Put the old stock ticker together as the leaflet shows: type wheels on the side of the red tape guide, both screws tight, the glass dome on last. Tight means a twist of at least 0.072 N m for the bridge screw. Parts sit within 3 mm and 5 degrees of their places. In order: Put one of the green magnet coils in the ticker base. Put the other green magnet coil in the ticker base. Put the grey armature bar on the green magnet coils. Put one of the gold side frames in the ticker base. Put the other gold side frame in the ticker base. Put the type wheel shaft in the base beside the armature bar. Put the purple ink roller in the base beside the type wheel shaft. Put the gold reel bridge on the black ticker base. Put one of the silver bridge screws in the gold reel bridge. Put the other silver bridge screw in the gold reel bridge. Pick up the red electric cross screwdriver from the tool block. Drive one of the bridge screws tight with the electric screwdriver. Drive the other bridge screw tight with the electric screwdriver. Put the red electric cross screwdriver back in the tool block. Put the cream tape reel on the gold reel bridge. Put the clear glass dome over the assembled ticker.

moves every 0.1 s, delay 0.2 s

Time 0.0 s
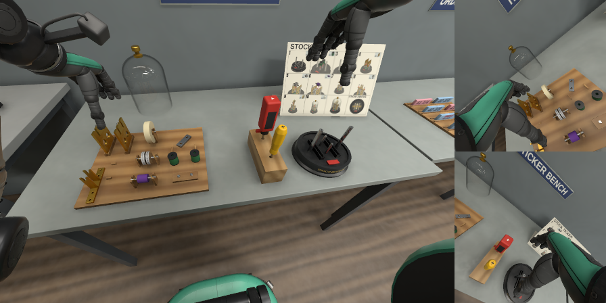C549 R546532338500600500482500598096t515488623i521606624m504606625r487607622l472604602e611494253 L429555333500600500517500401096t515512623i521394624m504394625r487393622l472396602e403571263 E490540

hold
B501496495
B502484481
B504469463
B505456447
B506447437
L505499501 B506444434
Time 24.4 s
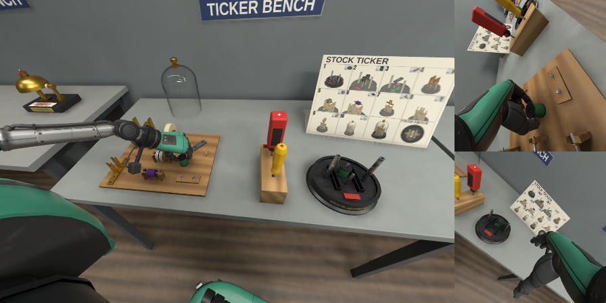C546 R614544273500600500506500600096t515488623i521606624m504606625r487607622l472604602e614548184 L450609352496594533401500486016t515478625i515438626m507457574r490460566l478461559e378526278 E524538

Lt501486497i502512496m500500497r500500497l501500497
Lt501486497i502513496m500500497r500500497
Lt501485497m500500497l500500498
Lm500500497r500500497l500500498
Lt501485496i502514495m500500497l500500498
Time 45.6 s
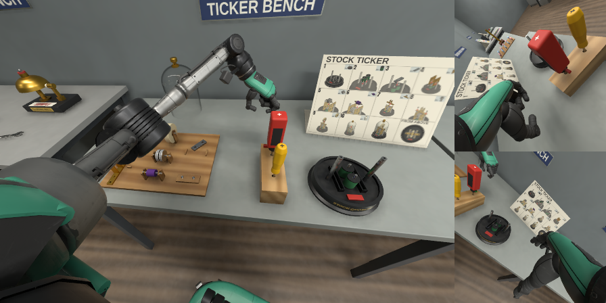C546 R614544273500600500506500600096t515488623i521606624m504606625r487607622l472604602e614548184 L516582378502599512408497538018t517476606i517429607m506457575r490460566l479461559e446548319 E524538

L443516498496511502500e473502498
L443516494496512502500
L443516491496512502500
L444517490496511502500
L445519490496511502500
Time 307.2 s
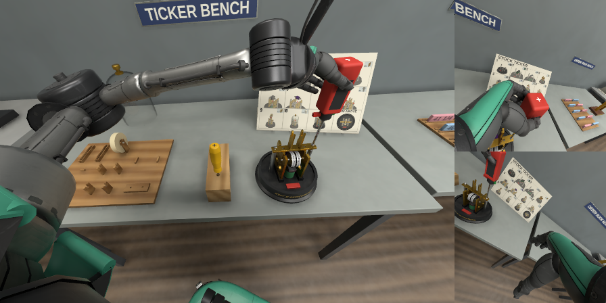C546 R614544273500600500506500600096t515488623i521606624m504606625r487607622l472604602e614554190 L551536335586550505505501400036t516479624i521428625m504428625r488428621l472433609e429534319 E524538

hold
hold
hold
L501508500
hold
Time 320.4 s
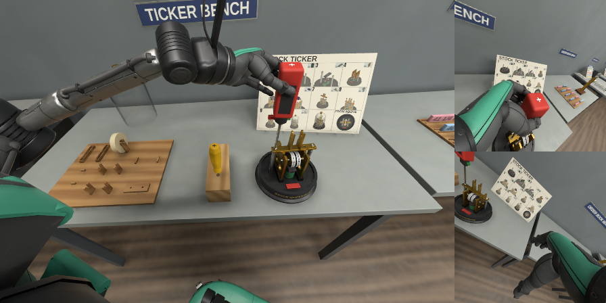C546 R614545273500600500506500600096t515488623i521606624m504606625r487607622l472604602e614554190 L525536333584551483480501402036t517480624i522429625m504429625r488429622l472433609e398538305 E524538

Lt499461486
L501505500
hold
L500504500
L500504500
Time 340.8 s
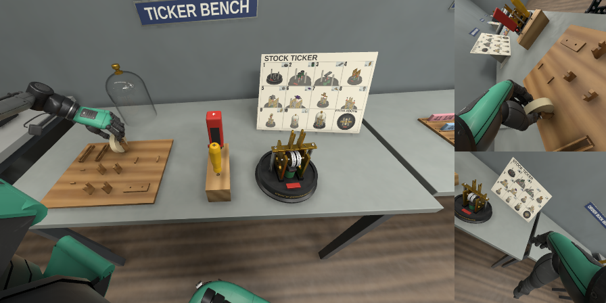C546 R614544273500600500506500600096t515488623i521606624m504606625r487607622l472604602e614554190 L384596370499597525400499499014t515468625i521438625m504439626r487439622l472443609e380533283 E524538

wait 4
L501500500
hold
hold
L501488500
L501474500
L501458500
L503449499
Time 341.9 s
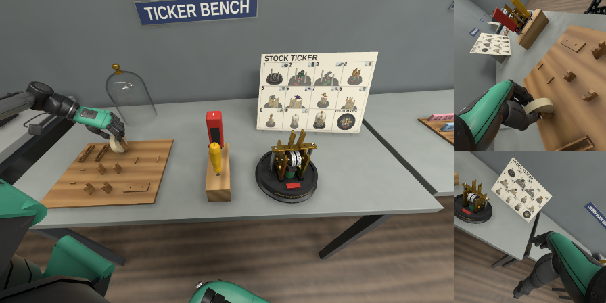C546 R614544273500600500506500600096t515488623i521606624m504606625r487607622l472604602e614554190 L384594370499597524400499499014t516468625i521438625m504439626r487440622l472443609e380532282 E524538

L508445498
L514445497
L522448495
L529453492
L538460490500499499500
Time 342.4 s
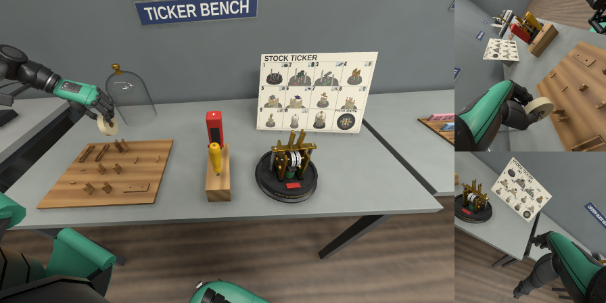C546 R614544273500600500506500600096t515488623i521606624m504606625r487607622l472604602e614554190 L388569369499597525400499499014t516468625i521438625m504440626r487441622l472443609e378530280 E524538

L545468489
L551476488
L553483487e498503497
L555487487
L555489487501500500500
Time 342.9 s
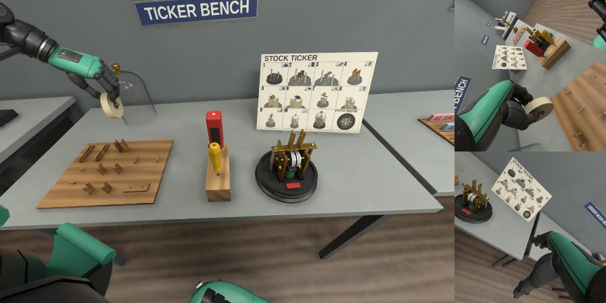C546 R614544273500600500506500600096t515488623i521606624m504606625r487607622l472604602e614554190 L409552364499597525400499498014t516468625i521438625m504440626r487441622l472443609e377529276 E524538

L555488487
L555490486500500499500t499482494m500508496r501503499
L555490487
L555490487
L555489487e509494517
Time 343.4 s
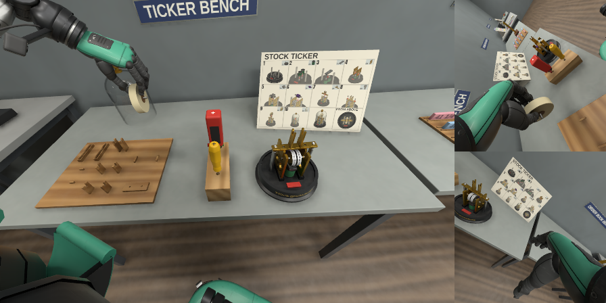C546 R614543273500600500506500600096t515488623i521606624m504606625r487607622l472604602e614553190 L436546357498597525400499497014t516468625i521438625m503440626r487441622l472443609e378529279 E524538

L555489487e511492519
Re499499499 L555489487501499499500e513489520
L555491486
L555489486
L555489487
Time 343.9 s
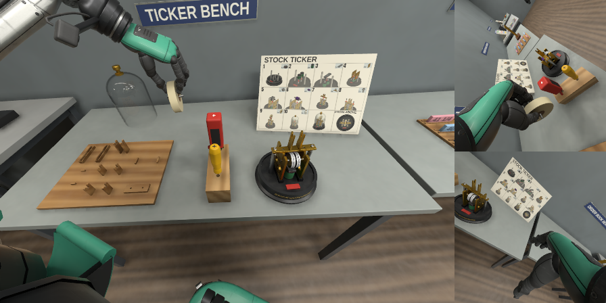C546 R614545273500600500506500600096t515488623i521606624m504606625r487607622l472604602e614554190 L464542351498597526400499496014t516468625i521438625m503440625r488442622l472443609e385526290 E524538

L555489487
L555490486
L555490486e533484525
L555489487e535483524
L555489487e539481522
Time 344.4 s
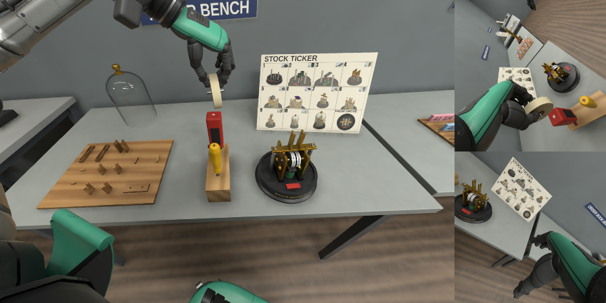C546 R614544273500600500506500600096t515488623i521606624m504606625r487607622l472604602e614554190 L492537344498597526400499496014t516468625i521438625m503440625r488442622l472443609e399520304 E524538

L555490487e541483520
L555494486500499499500e542484517
L555498487t498482494i499509497
L553507488
L549519489
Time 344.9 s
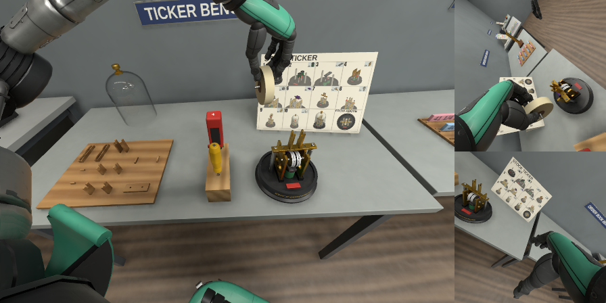C546 R614544273500600500506500600096t515488623i521606624m504606625r487607622l472604602e614554190 L519532337498597525400499495014t516468625i521438625m503440625r488442622l472443609e420511313 E524538

L536531491
L522537494e514507505
L509534498
L503524499
L499514500
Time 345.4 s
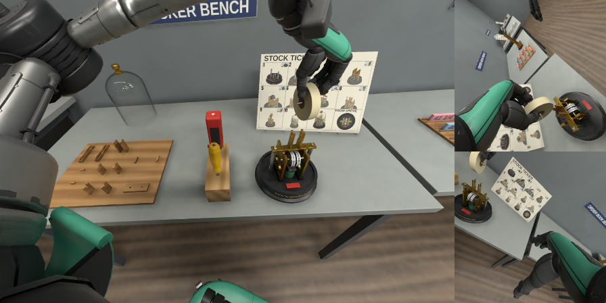C546 R614544273500600500506500600096t515488623i521606624m504606625r487607622l472604602e614554190 L538545333498597526400499495014t516468625i520438625m503440625r488442622l472443609e432513317 E524538

L499506500
L500502500
Lt497482494
hold
hold
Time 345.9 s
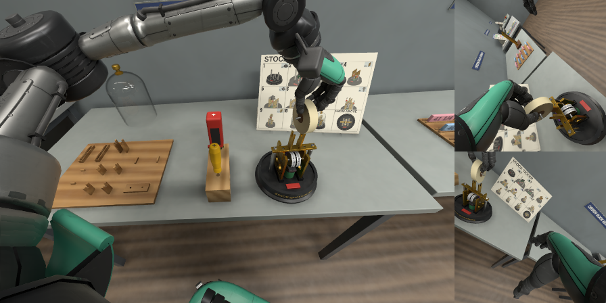C546 R614545273500600500506500600096t515488623i521606624m504606625r487607622l472604602e614554190 L539551333499597526400500495014t516468625i520438625m503440625r488442622l472443609e431515318 E524538

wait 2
L499500499500502501500
L499501499500504502500
L499502499500505502500
L499501500500505502500
L499501500500505503500
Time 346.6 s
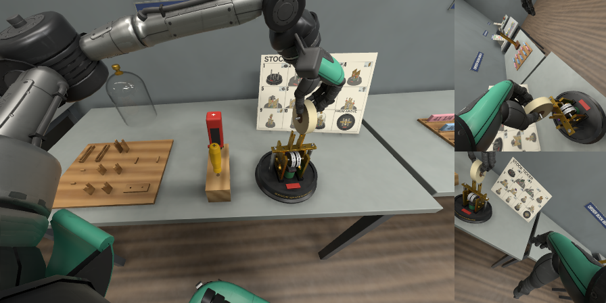C546 R614545273500600500506500600096t515488623i521606624m504606625r487607622l472604602e614554190 L538551333498597526400498498014t516468625i520438625m503440625r488442622l472443609e432515318 E524538

L500501499500505503500
L500503499
L500504499
L499506500
L499506500
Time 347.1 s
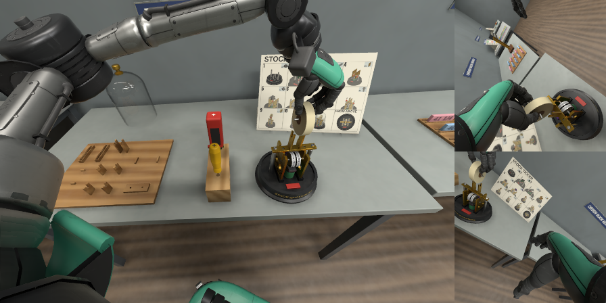C546 R614545273500600500506500600096t515488623i521606624m504606625r487607622l472604602e614554190 L538552333496596526400495506014t516468625i520438625m503440625r488442622l472443609e433516318 E524538

L500506500
L500505500
L500505500t496483494m501508496
L500505500
L500505499
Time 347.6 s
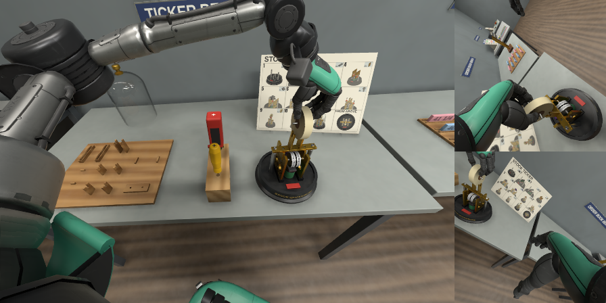C546 R614545273500600500506500600096t515488623i521606624m504606625r487607622l472604602e614554190 L538555333496596526400494505014t516468625i520438625m503440625r488442622l472443609e432517318 E524538

L500506499
L500506500
L500506500
L499505500
L499505500
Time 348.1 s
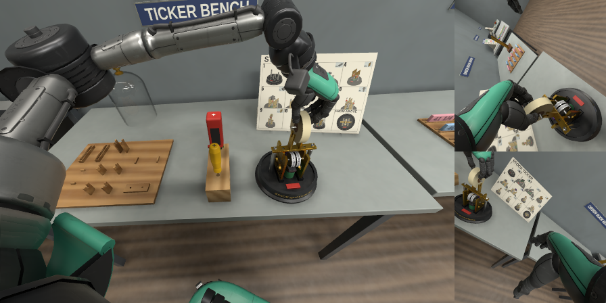C546 R614545273500600500506500600096t515488623i521606624m504606625r487607622l472604602e614554190 L538559333496596526400495505014t515468625i520439625m503441625r488442622l472443609e432519319 E524538

L500505500
L500506499
L500507499
L499508499t500482494i500506498r500502499
L499499499
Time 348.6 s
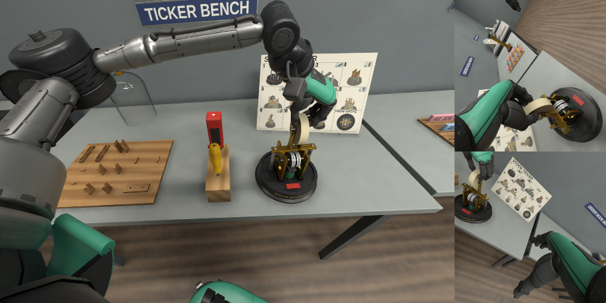C546 R614545273500600500506500600096t515488623i521606624m504606625r487607622l472604602e614554190 L538561333497596527400495505014t513469625i520439625m503440625r488441622l472443609e432520319 E524538

hold
hold
L500499500
hold
Lt501482495i500507498
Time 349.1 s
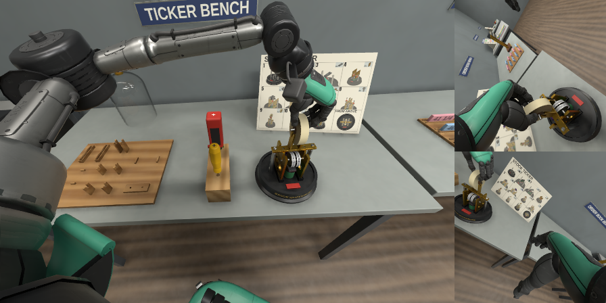C546 R614545273500600500506500600096t515488623i521606624m504606625r487607622l472604602e614554190 L538561333496596526400495505014t514469625i520439625m503440625r488441622l472443609e432520319 E524538

hold
hold
L500499499
L499498499
L500498499
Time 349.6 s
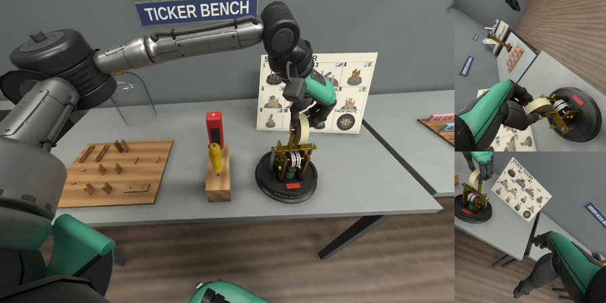C546 R614545273500600500506500600096t515488623i521606624m504606625r487607622l472604602e614554190 L538561333496596526400495505014t514468625i521439625m503440625r488441621l472443609e432520319 E524538

L500498498500498500500t501481494
L501500496500497501500
L501502497
L501503498
L500504500
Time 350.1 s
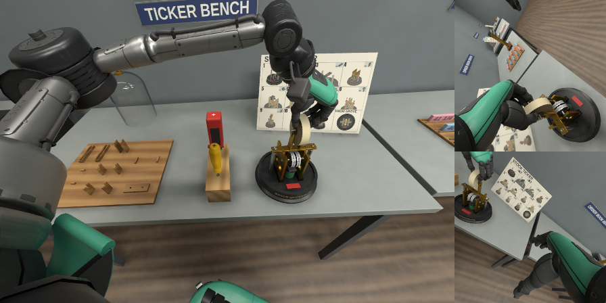C546 R614545273500600500506500600096t515488623i521606624m504606625r487607622l472604602e614554190 L538561332495596526400494503014t515468625i521438625m503440625r488441621l472443609e433519319 E524538

L499505500
L499505500
L500505500
L500504500
L500505500
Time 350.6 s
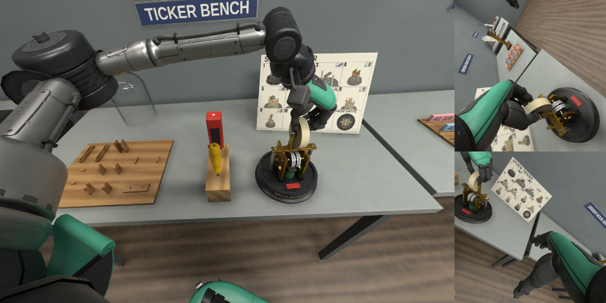C546 R614545273500600500506500600096t515488623i521606624m504606625r487607622l472604602e614554190 L538563332495596526400494503014t515468625i521438625m503440625r488441621l472443609e433520319 E524538

L500504499
L500504499t502481494i500508497
hold
hold
Lt502483495i500507498m501507497r500501500
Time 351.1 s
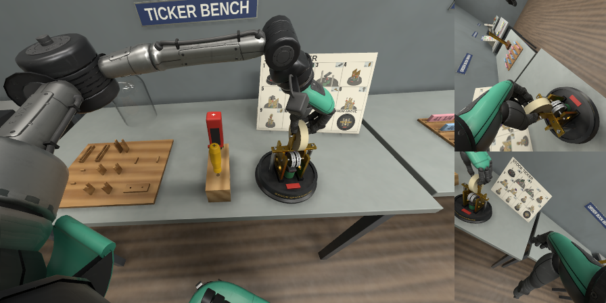C546 R614545273500600500506500600096t515488623i521606624m504606625r487607622l472604602e614554190 L538565332495596526400494503014t515468625i521439625m503440625r488441621l472443609e433521319 E524538

Lt501492498i500503499m500503499
Lt500501500i500499500m499500500r500499500
Lm500499500l500499500
Lt500501500i500498500m500498500r500498500l500498500
L500500500t500502500i500498500m500498500r500497500l500497500
Lt500504500i500496500m500496500r500496500l500495500
